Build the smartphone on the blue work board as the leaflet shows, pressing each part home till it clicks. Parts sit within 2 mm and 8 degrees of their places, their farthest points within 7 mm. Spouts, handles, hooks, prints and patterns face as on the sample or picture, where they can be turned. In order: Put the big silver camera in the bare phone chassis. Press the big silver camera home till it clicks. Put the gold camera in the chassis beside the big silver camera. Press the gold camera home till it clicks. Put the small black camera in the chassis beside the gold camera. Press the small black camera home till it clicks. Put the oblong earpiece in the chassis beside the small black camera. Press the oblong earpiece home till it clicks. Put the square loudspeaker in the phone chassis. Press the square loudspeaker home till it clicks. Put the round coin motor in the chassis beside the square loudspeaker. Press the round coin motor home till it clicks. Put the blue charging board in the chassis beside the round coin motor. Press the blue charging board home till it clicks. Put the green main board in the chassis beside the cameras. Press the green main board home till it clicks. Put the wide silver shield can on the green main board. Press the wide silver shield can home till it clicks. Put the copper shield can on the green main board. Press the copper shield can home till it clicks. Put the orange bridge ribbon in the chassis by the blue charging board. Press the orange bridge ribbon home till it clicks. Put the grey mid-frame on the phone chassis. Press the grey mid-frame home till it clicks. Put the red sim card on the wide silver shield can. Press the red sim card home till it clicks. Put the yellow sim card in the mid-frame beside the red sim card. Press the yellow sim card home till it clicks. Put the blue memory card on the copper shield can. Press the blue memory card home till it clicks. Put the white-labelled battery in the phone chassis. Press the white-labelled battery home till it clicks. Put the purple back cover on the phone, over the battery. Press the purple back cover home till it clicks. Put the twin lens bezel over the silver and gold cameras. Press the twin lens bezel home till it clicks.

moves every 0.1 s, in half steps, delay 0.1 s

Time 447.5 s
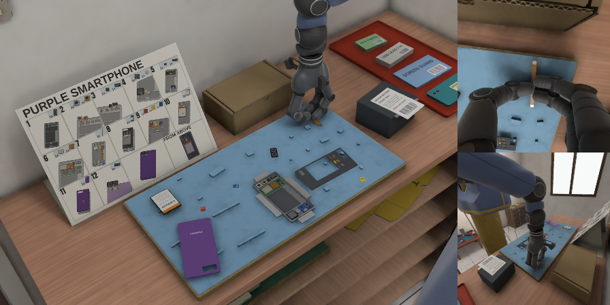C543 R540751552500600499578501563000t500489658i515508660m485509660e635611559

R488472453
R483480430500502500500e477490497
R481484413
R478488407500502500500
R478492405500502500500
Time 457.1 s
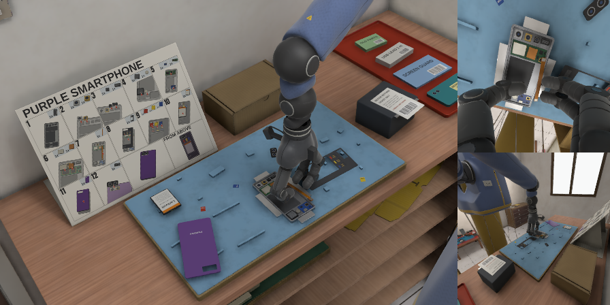C543 R525749482499600498558503581025t500475659i515523660m485523660e595612550

R503500492499452501500
R502500493499452501500
R504500493497452500500e503492500
R504500493497452500500e503490500
R502502493499452501500e500494500
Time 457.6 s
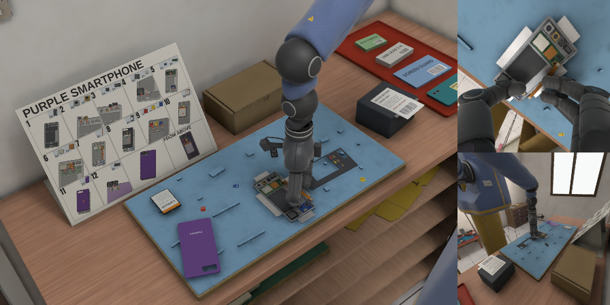C543 R526750480499600495514505599025t500475659i515523660m485523660e595610549

R502502493499452501500
R503500494497456500500
R503500494499472499500
R502500496
R500500497
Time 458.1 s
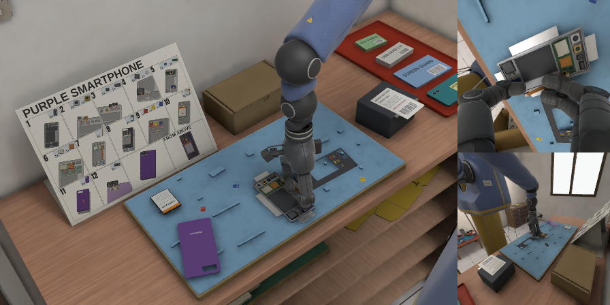C543 R526751480501600493483507598025t500475659i515523660m485523660e593609548

R500502497
R500504497
R499506496
R496502496500504500500
R496500493500506500500m500501501
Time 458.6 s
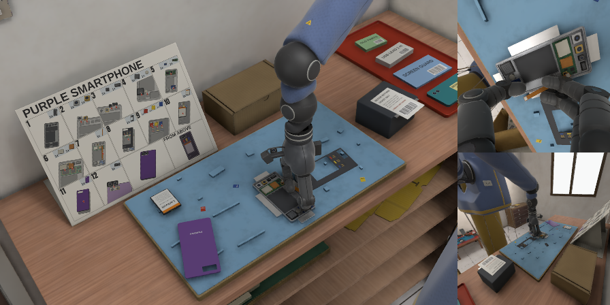C543 R526752479501600494484507599025t500475659i515523660m485522659e593610548

R496500493500508500500
R496500493500508500500
R496500493500508500500
R496500493500508500500
R496500493500508500500
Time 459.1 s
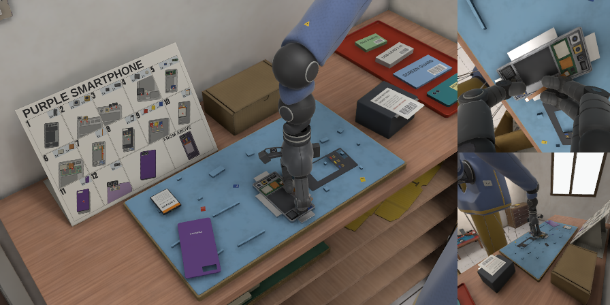C543 R525752479501600494491506599025t500475659i515523660m485523659e592610548

R495500491499508501500
R493502490499508501500m500500501
R492502491500508500500m500499501
Rm500497501
hold
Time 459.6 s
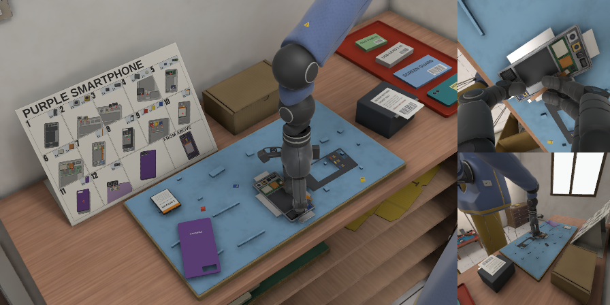C543 R525752478501600494499506600027t500475659i515523660m485526660e591611548

R494506494499500501500m500496501
R493512496m500495501
R493524496m500494502
R493532493
R493532493i500501501
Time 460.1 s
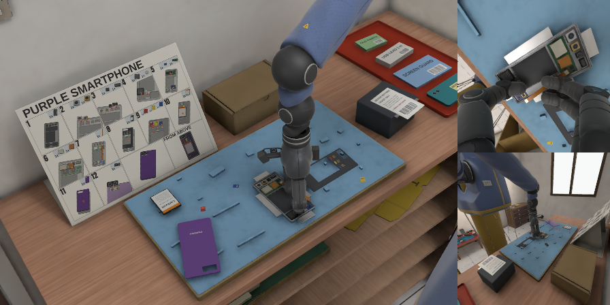C543 R525753479501600495499505600025t500475659i515521658m485524656e590612548

R493532490m500501505
Rt500504499i500499501m500500503
R493528490t500507497i500496499m500498502
R493510490t500509497i500494499m500495502e511510506
R493490487t500507497m500495502e513496505
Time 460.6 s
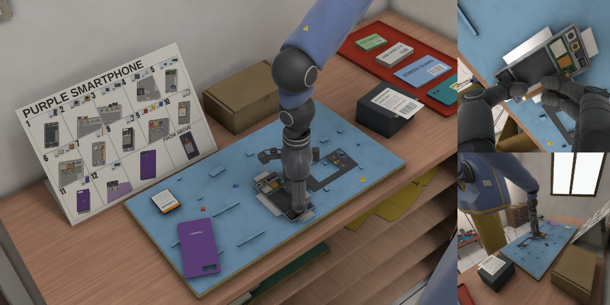C543 R525753479500600496499504600018t500481656i515519657m485524656e590611547

R493478487t500503499m500495502
R493474490t500492504i500506503m500497503
R495480491t500491504m500495501
Rm500493500
R496496496m500492498
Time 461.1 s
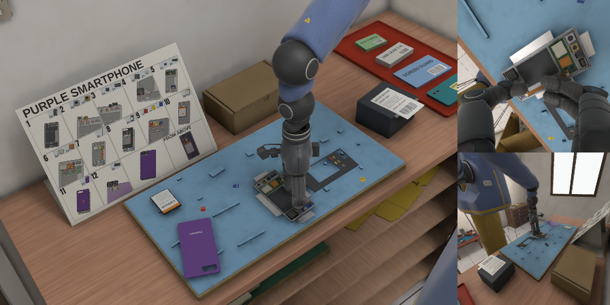C543 R524749477500600494499506600026t500477658i515522660m485529663e592609548

Rm500490496
Rm500490496
Rm500489495
R496498493500502500500m500489495
R494498497500518500500m500489495
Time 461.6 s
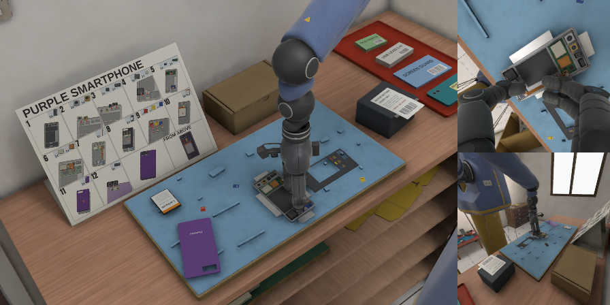C543 R524749478500600494500506600027t500476658i515523660m485526662e592609548

R496498501503538500500m500488495
R497498503503548500500m500489495
R500498506501550499500m500498499
R500498508501552499500m500505502e510506504
R500496508503552497500m500507503
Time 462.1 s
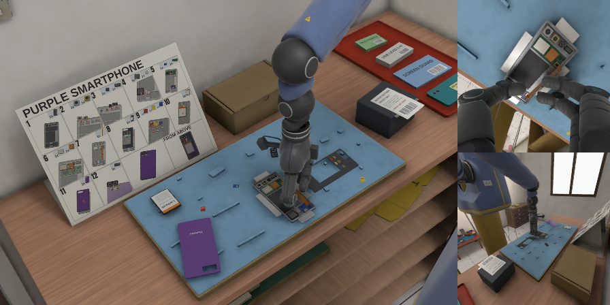C543 R524749480499600495542505590022t500476659i515523660m485518658e594611549

R501496507503550497500
R501498507504548499500
R501498507504550499500
R501498507501548499500
R500498503501530499500
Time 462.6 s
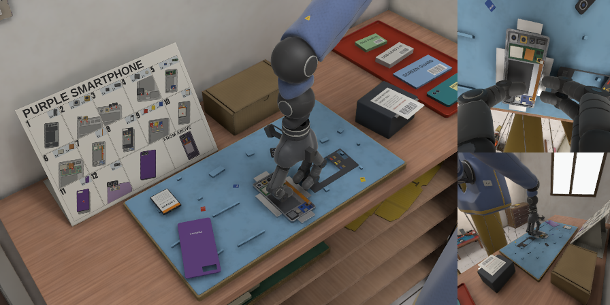C543 R524749483500600498580502560024t500476658i515523660m485522660e595614550

hold
hold
R500498497500500500500
hold
hold
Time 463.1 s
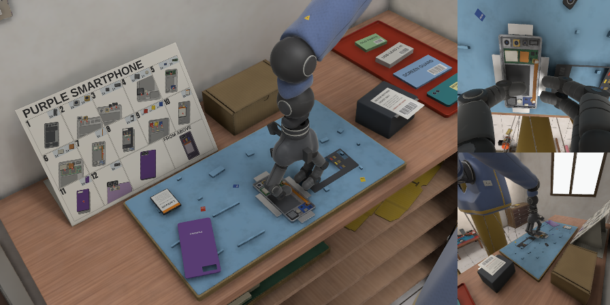C543 R524749483500600498582501557024t500476658i515523660m485522660e595614550

hold
hold
hold
hold
hold
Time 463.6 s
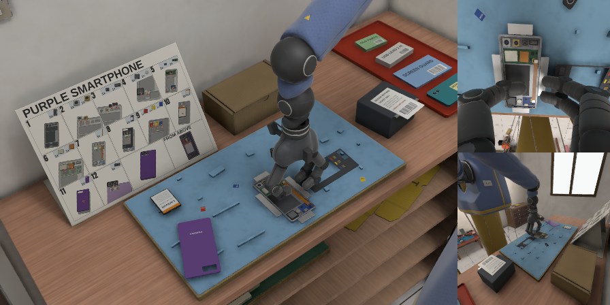C543 R524749483500600498582501557024t500476658i515523660m485522660e595614550

hold
hold
hold
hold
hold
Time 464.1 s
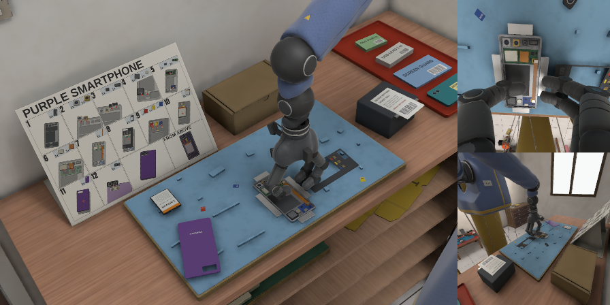C543 R524749483500600498582501557024t500476658i515523660m485522660e595614550

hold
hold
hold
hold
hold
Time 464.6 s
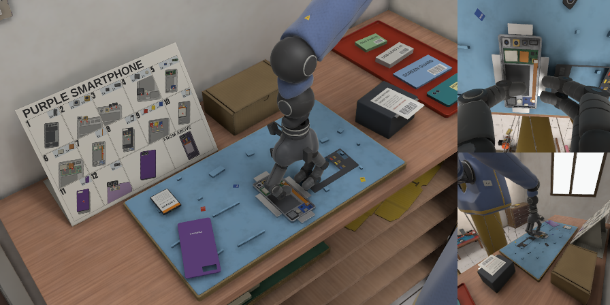C543 R524749483500600498582501557024t500476658i515523660m485522660e595614550

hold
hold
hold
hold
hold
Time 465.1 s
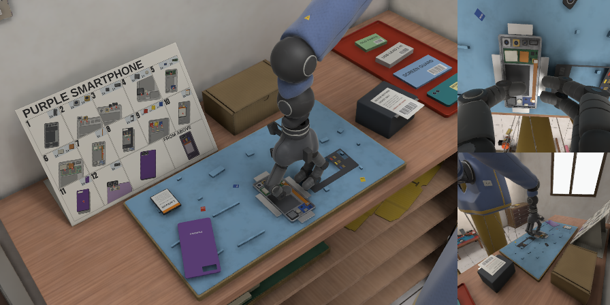C543 R524749483500600498582501557024t500476658i515523660m485522660e595614550

R500496497t500498500i500502500m500502500
Rt500489501i500511500m500511500
R504496502t500485506i500516507m500516507
R510496504501500499500m500514507
R511498506503500497500
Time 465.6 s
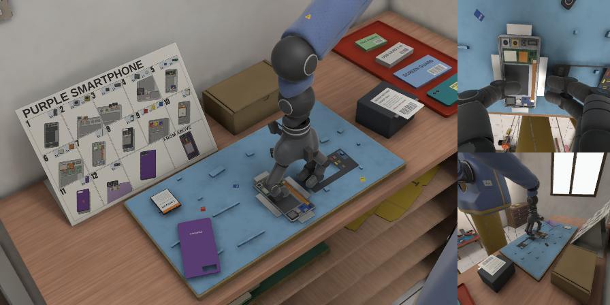C543 R525748483500600498582501557048t500464662i515534664m485534664e595614550

R510498504
R510498504501500499500
R513498505501500499500
R513498505501500499500
R511498506503500497500t500499501e504492502
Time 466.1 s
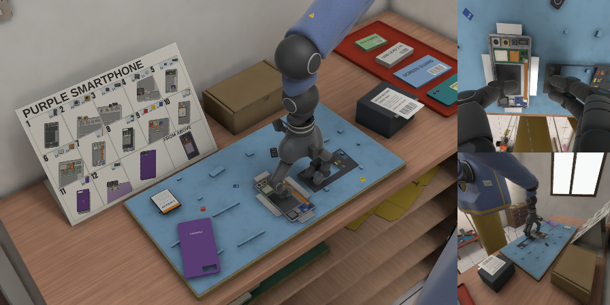C543 R528748486502600500582499557056t500461665i515539667m485539667e597613551

R510498504
R510496504500500497500
R511496506500500497500
R511498506501500499500
hold
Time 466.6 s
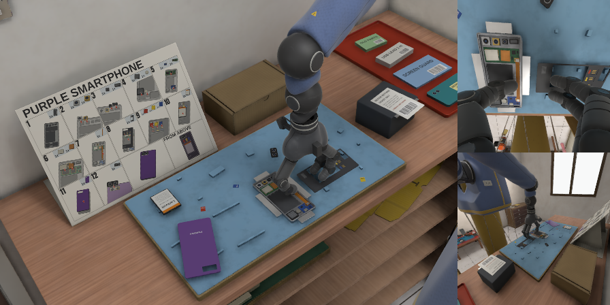C543 R531748488504600501582496557057t500460666i515539667m485539667e599612551

R501500499501500499500
hold
R500500497
R500502497
R500504497
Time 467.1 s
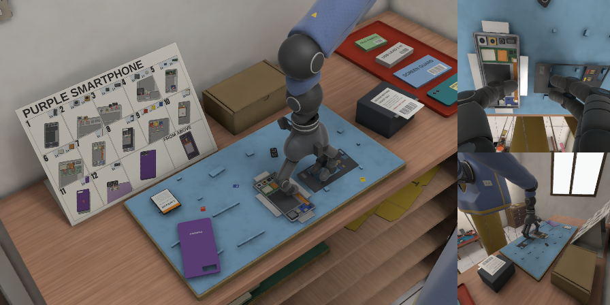C543 R532749488504600501582496557057t500460666i515539667m485539667e598612551

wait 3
R500502497
hold
R500502497
hold
R497502497t500499501
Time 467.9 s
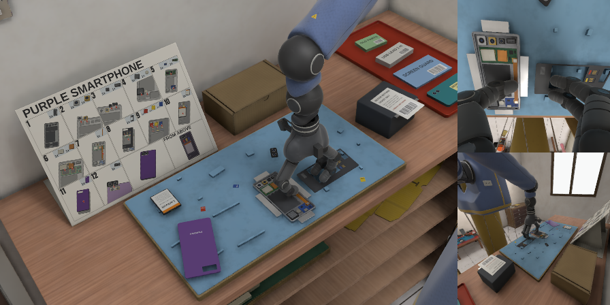C543 R531750488504600501582496557056t500460665i515539667m485539667e598613551

hold
Rt500498501
Rt500497501
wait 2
R499506496
R497512494t500497501
R497514494
R499516496
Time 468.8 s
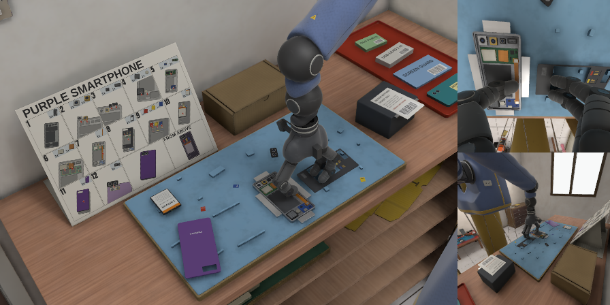C543 R531750488503600501582497557054t500463663i515539667m485539667e598614551

R499516496
R497516494
Rt500494504
Rt500492504i500499501
Rt500491505
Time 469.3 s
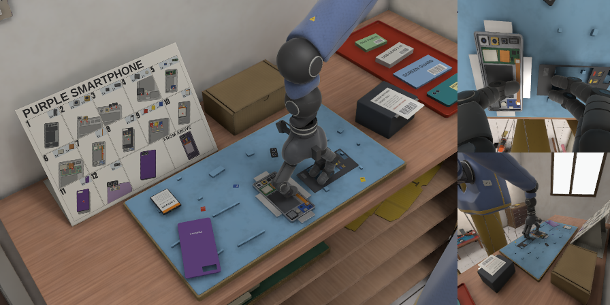C543 R530751487503600501582497557053t500464662i515540666m485539667e597614551

hold
R500512497
R504504499t500491505i500498502
R507494502t500491505
R506486500i500499501
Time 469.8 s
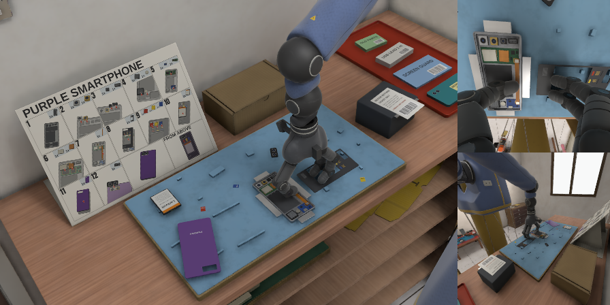C543 R531750488503600501582497557056t500460665i515539668m485539667e598613551

R503478497t500494502i500500499
R503470497t500501500
R501468499t500504499e507476499
R501480499
hold
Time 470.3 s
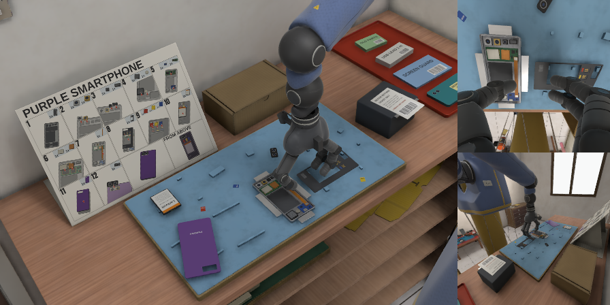C543 R532744488504600502582496557058t500458666i515539667m485539667e599608551

hold
hold
R508500500499520501500t500503497i500496494m500496494
R518500505498542504500t500512493i500488493m500488493
R528502509500562506500m500488494
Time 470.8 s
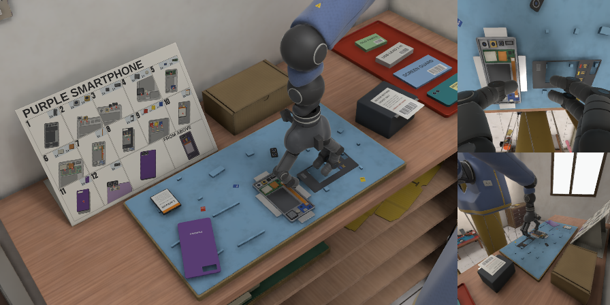C543 R533744489503600500590497543049t500463663i515534662m485534662e604610552

R534502512498578507500t500509496i500490498m500490498e565522521
R535502511498584507500e566520520
R535502511501584507500i500495500m500495500e560522517
R534504509503584506500t500502500i500495500m500495500e552522514
R534504509503584506500t500503500i500500499m500500499e546518511
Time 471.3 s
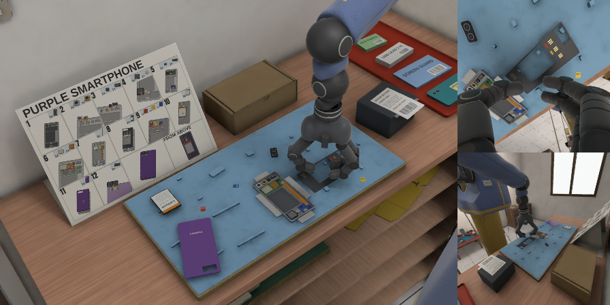C543 R542745493497600500597503474029t500472659i515524660m485524660e617614557

R531506509503578506500t500507498i500498499m500498499e538516508
R530508508504570504500t500503500i500498500m500498500e528518506
R522510506504554502500t500501499i500499500m500499500e515514505
R513510502503534500500t500506497i500493498m500494498
R504506499503516500500t500502500i500499500m500499500
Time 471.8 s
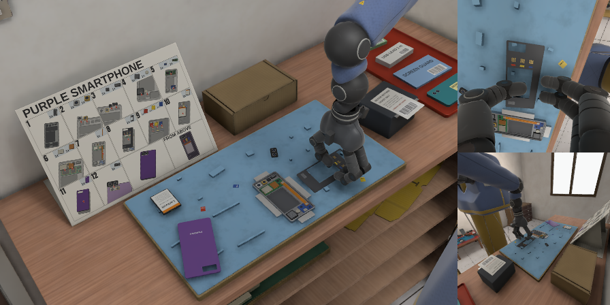C543 R550748496495600506560508420020t500478657i515520659m485520659e624619559

Rt500503499i500497499m500497499
R500498497500500500500t500498502i500502501m500502501
Ri500502501
hold
R500506497m500501501
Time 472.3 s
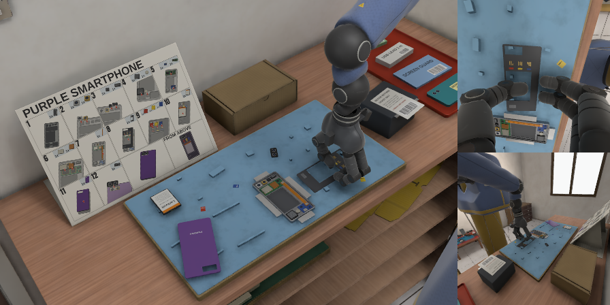C543 R550749496495600506558508419019t500478658i515520660m485520659e624619559

R500514497
R500516497
R500512497
R500508497
R500504497
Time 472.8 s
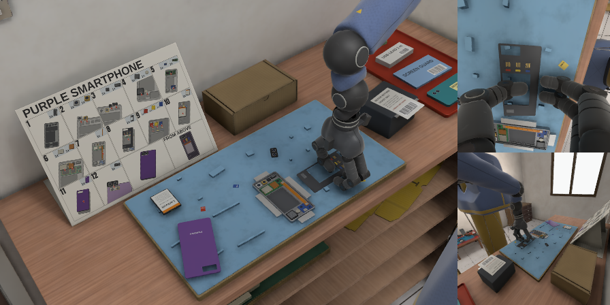C543 R550753496495600506558508419020t500478658i515520660m485520660e624622559

hold
hold
Rt500505500i500495500m500495500
hold
Rt500505500m500495500
Rt500503500i500495500m500495500
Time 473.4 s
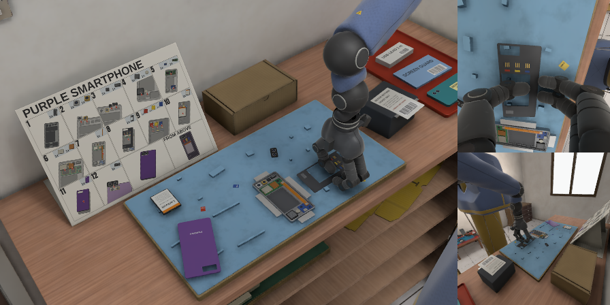C543 R550753496495600506558508419011t500483658i515516660m485516660e624623559

Rt500503500i500495500m500495500
Rt500499500i500500501m500499500
Rt500501499i500499499m500499499
Rt500503498i500498498m500498498
Rt500504497i500497498m500497498
hold
Rt500505498i500496498m500496498
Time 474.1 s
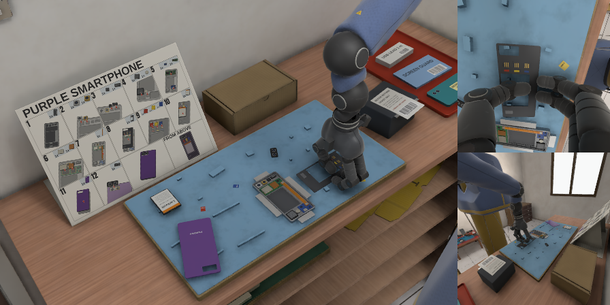C543 R550753496495600506558508419009t500483658i515514660m485514660e624623559

hold
hold
R500494497
R500490497
R500482497
R497474497500496500500
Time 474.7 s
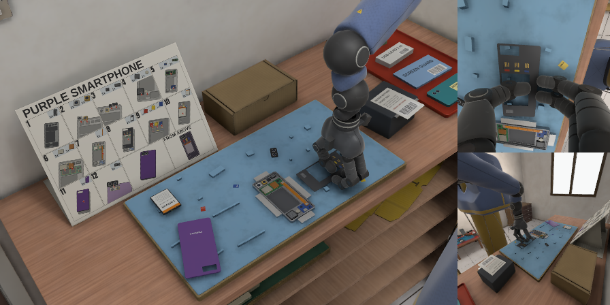C543 R550751496495600506558508419009t500483659i515514660m485514660e624621559

R486470494500480500500
R475472488499460499500e492478497
R461478485497438497500e482480495
R450484482497422497500e470486492
R445490480497414497500e459490489
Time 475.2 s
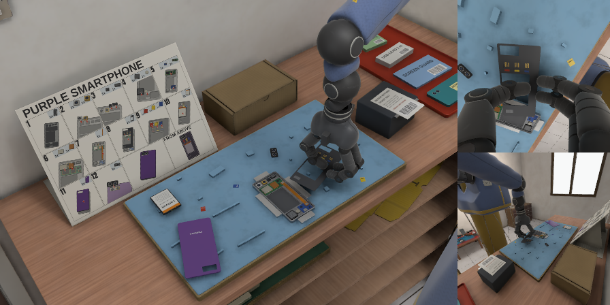C543 R542745493494600502588506453009t500483659i515514660m485514660e619616557

R445494480499412496500e455492490
R447498479500414497500e448492486
R448502477500416497500e441492482
R451504480502420496500
R454508483503428497500
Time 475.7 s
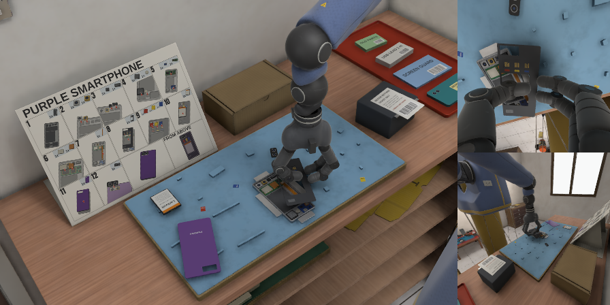C543 R527746487499600498594502533009t500483659i515514660m485514660e602612552

R468512486501448499500
R480512491500468500500
R492508497500486500500
hold
hold
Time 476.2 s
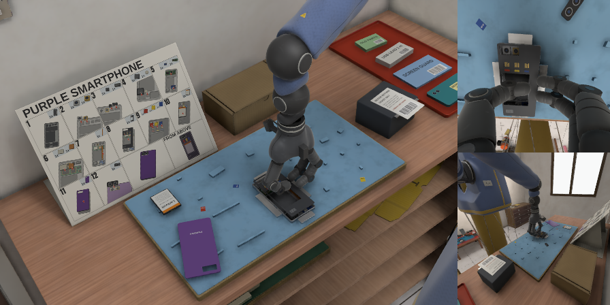C543 R522749486500600499582501558009t500483659i515514660m485514660e595613550

hold
R499504496
R499510496
R500508497
R500504497
R500502497
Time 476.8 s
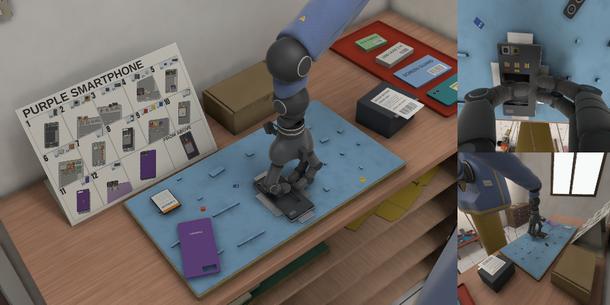C543 R522751486500600499582501558009t500483659i515514660m485514660e594615550

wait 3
R500496497t500503498i500498499m500498499
Rt500501500i500499500m500499500
R500496497t500498500i500502500m500502500
Rt500497500i500503500m500503500
Rt500496500i500505500m500505500
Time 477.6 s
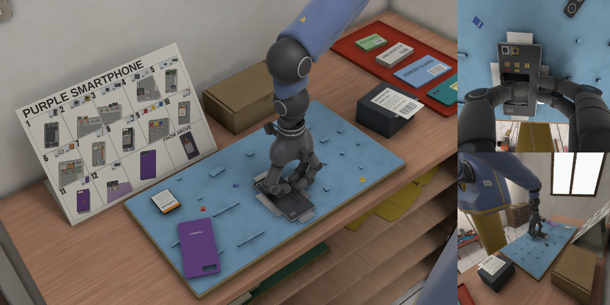C543 R522751486500600499582501558011t500482659i515516660m485516660e594615550

hold
Rt500497500i500503500m500503500
R500496497t500490501i500510500m500510500
R500494497t500487500i500513500m500513500
R494494494
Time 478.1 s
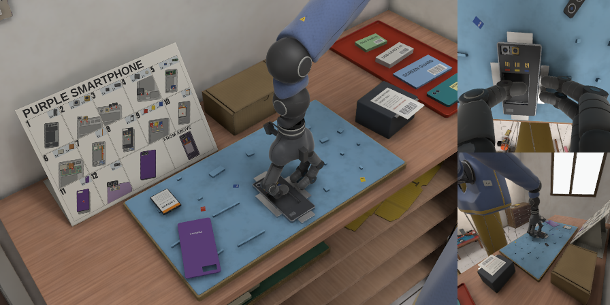C543 R522750486500600499582501558032t500472660i515526660m485526660e594615550

R489496488501500499500t500495499
R488498487
R488498487e485496493
R488498487
R488496487501500499500
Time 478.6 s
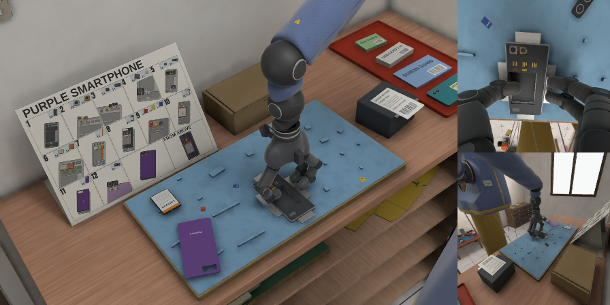C543 R519750483501600499582500558043t500467659i515532660m485532660e589614547

R489496488
R489498488
R493500490
R499502496
R501510499
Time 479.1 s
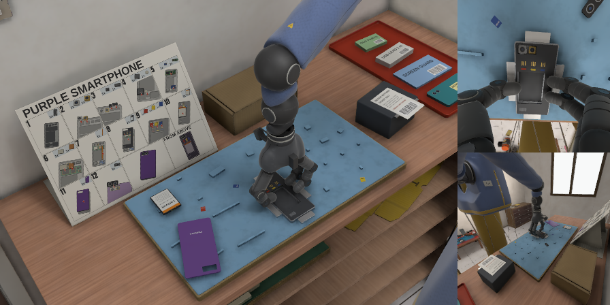C543 R517751481501600500582499558043t500467659i515532660m485532660e586614546

R501518499
R500524497
R500532497
R500532497
R500528497t500500503i500499503m500499503
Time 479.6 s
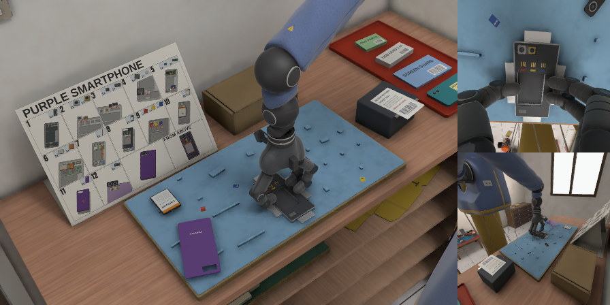C543 R517752481501600500582499557044t500467656i515533658m485533658e586616546

R500512497t500502502i500500502m500500502
R501496499t500504501i500498501m500498501
R501486499t500506499i500496500m500496500
R500478497t500505499
R502480496t500497501i500501501m500501501
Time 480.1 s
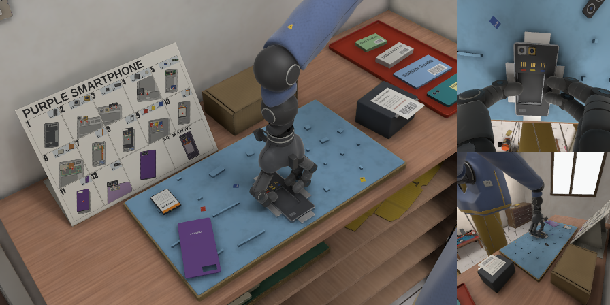C543 R516750481501600500582499557036t500472657i515530659m485530659e587614546

Rt500495502
hold
hold
R478490494503504497500t500496501i500503501m500503501
R454480492504510496500t500496502i500504502m500504502
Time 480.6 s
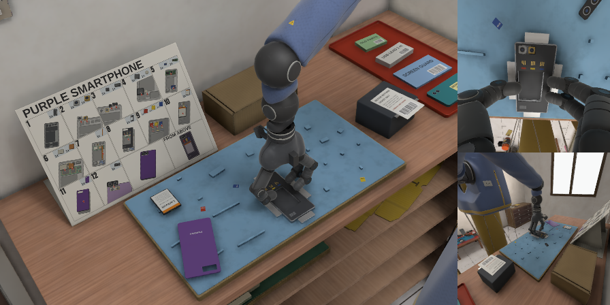C543 R515748481502600500583498556044t500466659i515532660m485532660e585613545

R424480490503518494500e434490463
R403486488504526493500
R393492486506528492500
R394496485504526490500e400494430
R400500488503524492500e404480423
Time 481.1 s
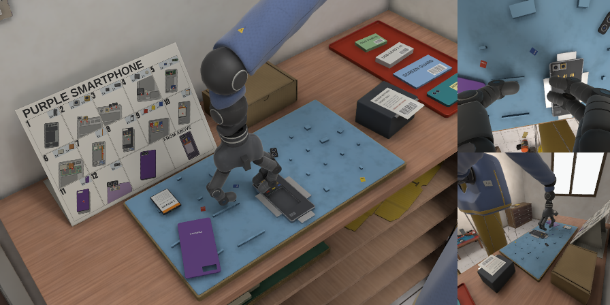C543 R490746478511599502593489536050t500463660i515536662m485536662e561611530

R410500489504522496500e420494430
R434506491504518496500
R456506495503512497500
R479504498
R494500497
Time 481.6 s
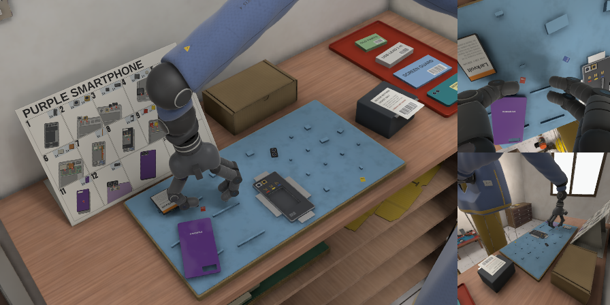C543 R473747476516599503596484523050t500463660i515536662m485536662e547612517

hold
hold
R501508499
R500518497
R500520497
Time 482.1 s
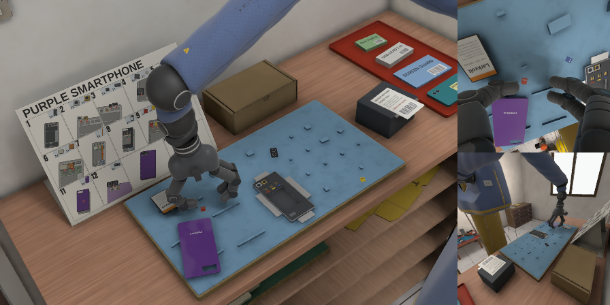C543 R473749476515599503596485523050t500463660i515536662m485536662e547613517

R500514497
R500508497
R500506497
hold
hold
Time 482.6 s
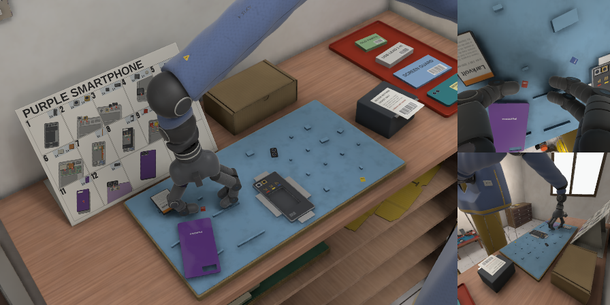C543 R473752476515599503596485523050t500464660i515536662m485536662e546615517

R507500502
R513500505500498500500t500499501
R518500510500484500500
R521500519500470500500
R519500526501462499500
